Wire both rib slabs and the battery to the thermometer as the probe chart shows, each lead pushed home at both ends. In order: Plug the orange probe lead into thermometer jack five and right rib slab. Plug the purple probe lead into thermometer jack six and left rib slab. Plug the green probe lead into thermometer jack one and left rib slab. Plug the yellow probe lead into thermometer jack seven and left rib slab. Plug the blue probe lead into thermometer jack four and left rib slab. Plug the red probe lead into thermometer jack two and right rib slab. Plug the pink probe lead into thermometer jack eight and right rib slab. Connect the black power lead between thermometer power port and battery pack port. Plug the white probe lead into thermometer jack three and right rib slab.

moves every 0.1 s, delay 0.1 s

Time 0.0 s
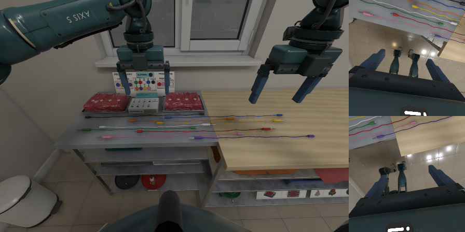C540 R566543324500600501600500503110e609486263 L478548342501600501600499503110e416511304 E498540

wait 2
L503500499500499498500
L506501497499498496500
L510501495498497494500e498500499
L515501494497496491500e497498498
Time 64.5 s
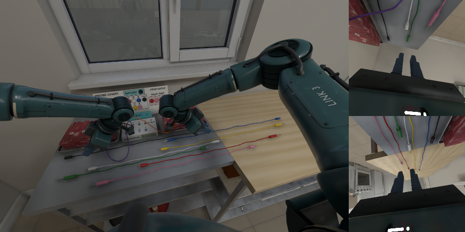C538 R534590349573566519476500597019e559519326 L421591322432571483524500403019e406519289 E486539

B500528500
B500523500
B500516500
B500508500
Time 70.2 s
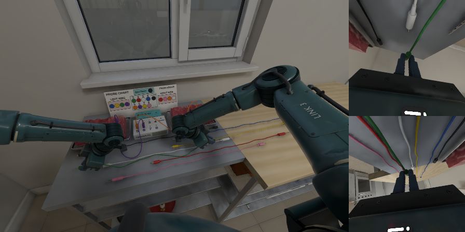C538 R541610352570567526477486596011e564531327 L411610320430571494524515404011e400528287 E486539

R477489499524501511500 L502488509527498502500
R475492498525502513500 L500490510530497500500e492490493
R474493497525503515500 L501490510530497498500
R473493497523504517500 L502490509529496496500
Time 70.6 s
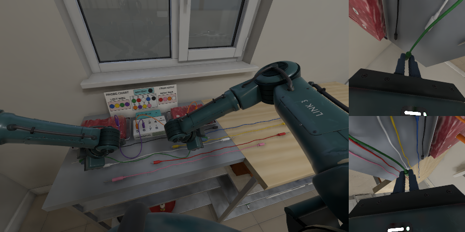C538 R530606351558565549486449585011e561530327 L412605324430568521527553420011e396525284 E486539

R473493497522505518500 L502490509529495495500
R473492496521506520500e491502501 L502489509529494493500
R472492495519507521500 L502489509527493490500
R471493495516508522500 L502489508525491487500
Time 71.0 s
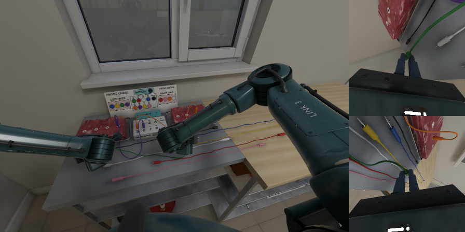C538 R518602349545562565512424565011e558532328 L413600328434562543541577452011e391525280 E486539

R470494494514509524500 L503489508524490485500
R470495494511510526500 L503490508523490483500
R470497493509510526500 L503491508521490481500e486504486
R469499493506510526500 L504492508518490479500e486503485
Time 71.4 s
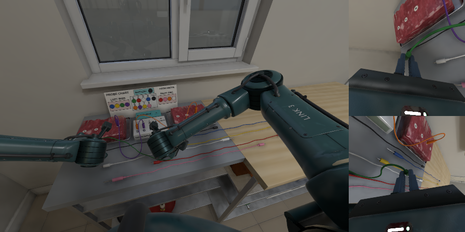C538 R505600346531564570549426547011e555537328 L414596331442561554566574487011e385528275 E486539

R469499493503509527500 L505493510516490477500e484504483
R469499493501508528500 L505496511514491475500
R470499492499508529500e503512499 L506497511512492474500
R469500492497507529500e505512499 L507498511510494472500
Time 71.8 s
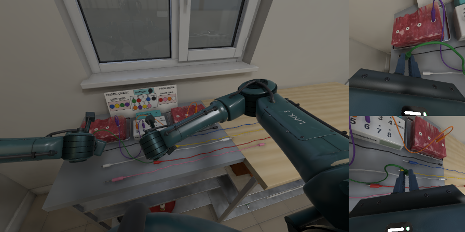C538 R491600343511572569580453536011e555542328 L416593336458567561588546511011e379531267 E486539

R470499492495505528500e510512499 L507498513509495472500
R473499493495503526500e511513498 L504498518508496475500
R477499494495502523500e512512498 L501498525506498479500
R483499496496502517500 L496499536504499485500
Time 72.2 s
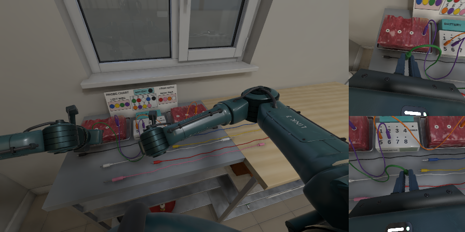C538 R480599340486576563594490533011e559547327 L418592344480571567598508520011e374534260 E486539

R489499497498501511500 L491500545502500491500e508502514
R494499499499500505500 L489502549501500496500e512499520
L489505547e515501523
L490508539e515504521
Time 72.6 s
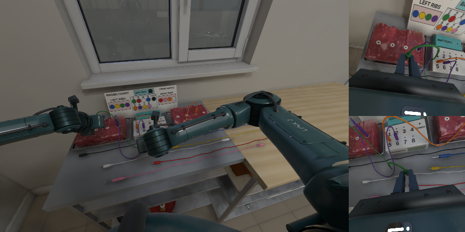C538 R476599339479576562594500533011e560549327 L413594364486571569598499520011e379535268 E486539

L492509530e512505516
L495508519e509504511
L498506511
hold
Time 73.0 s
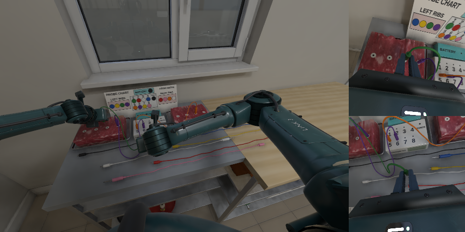C538 R477599339479576562594500533011e560549327 L411597374486571569598500520011e383537273 E486539

L499501501
hold
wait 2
L500503500
L500505500
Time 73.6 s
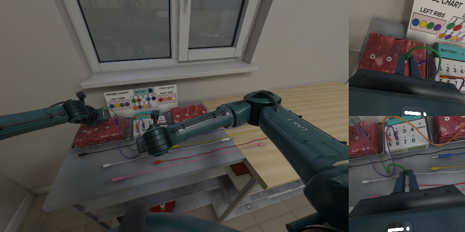C538 R477599339479576562594500533011e560549327 L410598374486571569598500520011e383537273 E486539

L500506500
L500505500
L501505500
L501505500
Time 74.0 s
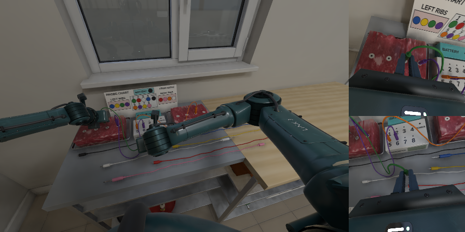C538 R477599339479576562594500533011e560549327 L411600374486571569598500520011e384538274 E486539

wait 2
L499500500
hold
L499501500
L500506500
L500512500
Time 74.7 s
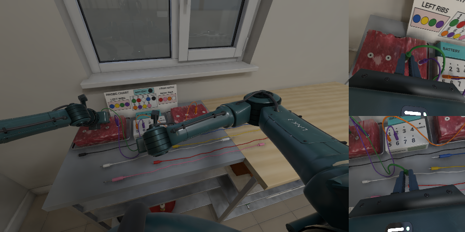C538 R477599339479576562594500533011e560549327 L411601374486571569598500520011e384539274 E486539

L500514500
L499516500
L499517500500500500500
L499519500
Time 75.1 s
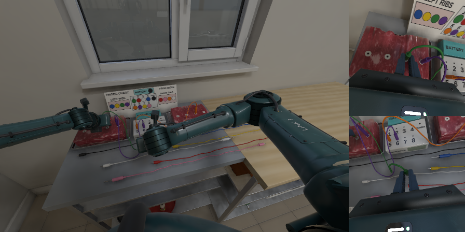C538 R476599339479576562594500533011e559549327 L411606374486571569598500520011e384543275 E486539

L499514500
hold
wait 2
L499504500
L499500500
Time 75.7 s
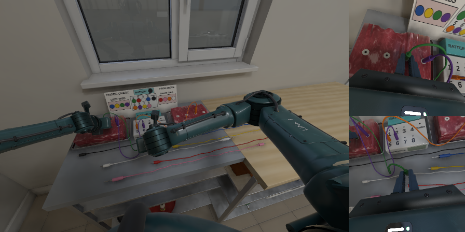C538 R476599339479576562594500533011e560549327 L411608374486570570598500520011e384543275 E486539

L499499500
hold
hold
L500499500500500500514
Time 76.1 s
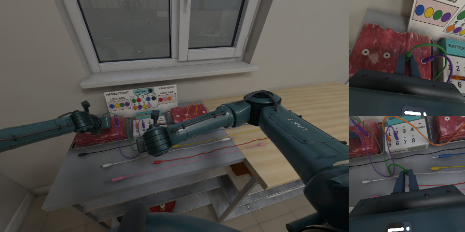C538 R477599339479576562594500533011e560549327 L411608374486571569598500520011e384543274 E486539

L500499500500500500508
hold
hold
L500500500
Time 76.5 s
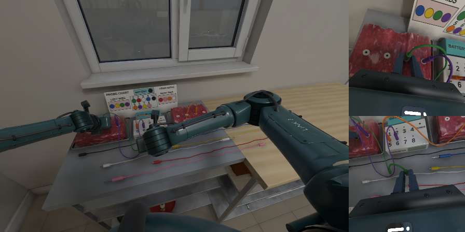C538 R477599339479576562594500533011e560549327 L411608374486571569598500520019e384543274 E486539

Le501496502
hold
hold
hold
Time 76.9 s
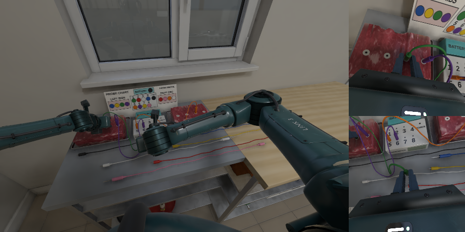C538 R477598339479576562594500533011e560549327 L411607374486571569598500520019e384541274 E486539

L501495495
R498501501500499500500 L502488489
R487501504500495500500 L503478480
R475500508500490501500 L504471472
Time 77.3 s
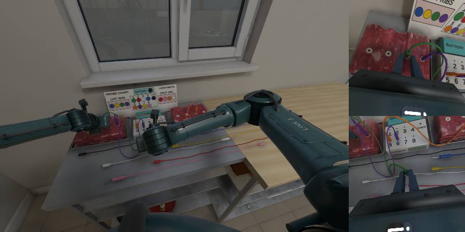C538 R474598340477576561593500536011e559549327 L411602369486571569598500520019e381539271 E486539

R465497514500487501500 L501467463498499500500
R461493521500485500500e483492501 L496469454495499500500e481480468
R464487530500488500500e485486502 L490476446493498499500e478482460
R471482537501491501500e486487501 L484483442492498498500e480489455
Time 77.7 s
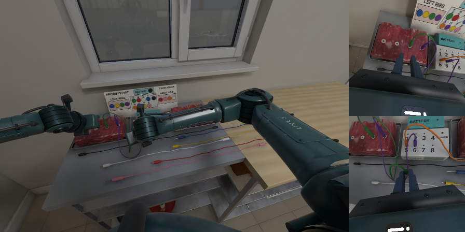C538 R459596349466576555585500553011e552546328 L410589350485575565598500522019e372532257 E486539

R479480543e488489501 L483488443492498498500e480495450
R484479549e487489500 L484490448493498498500e486499454
R487485550e484493499 L488494461494499499500e492500466
R488493549e481499498 L492496475496499499500
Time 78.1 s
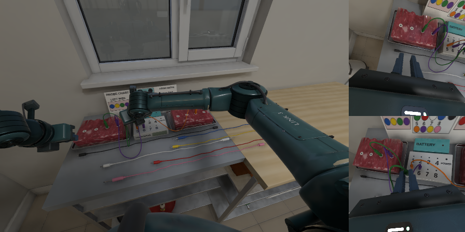C538 R451588369463576554583500556011e546542328 L403585328486581557597500524019e366531238 E486539

R489506544e478504497 L496499488
R491516536500500500500 L498500496499500500500
R494524525 L499500500
R497527515
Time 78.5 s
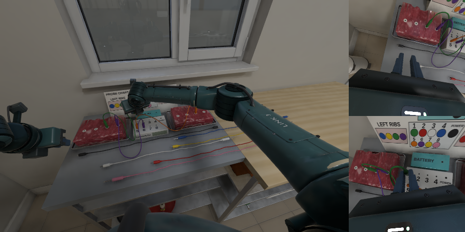C538 R447593385463576554583500556011e537545326 L402584325486582556597500525019e365531235 E486539

R499526508
R499522504
R500515502
R500509500
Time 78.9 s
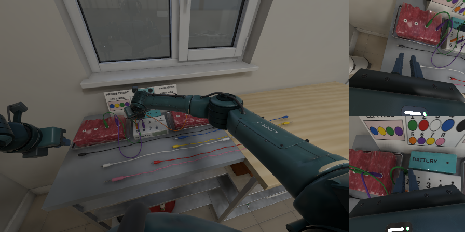C538 R447603387463576554583500556011e534551324 L402584325486582556597500525019e365531235 E486539

R500504500
hold
hold
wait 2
R501503499
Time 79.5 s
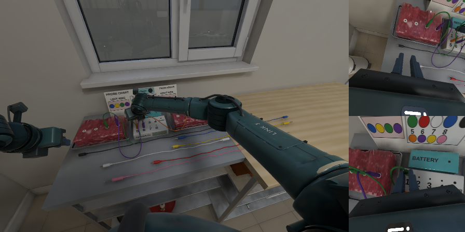C538 R447604387463576554583500556011e534551324 L402584325486582556597500525019e365531235 E486539

R502505498
R501506499
R500505500
R500505500
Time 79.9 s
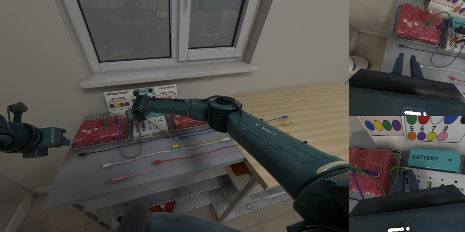C538 R447606387463576554583500556011e534552324 L402584325486582556597500525019e365531235 E486539

R500505500
hold
R500502500
hold
hold
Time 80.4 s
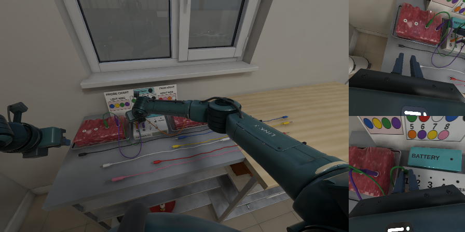C538 R447607387463575554583500556011e534553324 L402584325486582556597500525019e365531235 E486539

R500509500
R500515500
R500513500
hold
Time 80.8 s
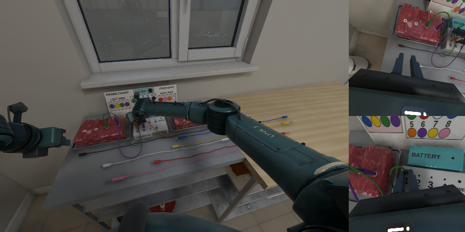C538 R447609387463575555583500556011e533555324 L402584325486582556597500525019e365531235 E486539

hold
hold
hold
hold
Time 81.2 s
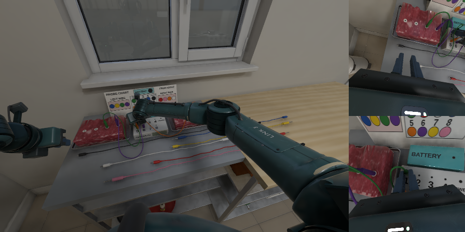C538 R447610387463575555583500556011e533555324 L402584325486582556597500525019e365531235 E486539

R500503500
R500499500
hold
hold
hold
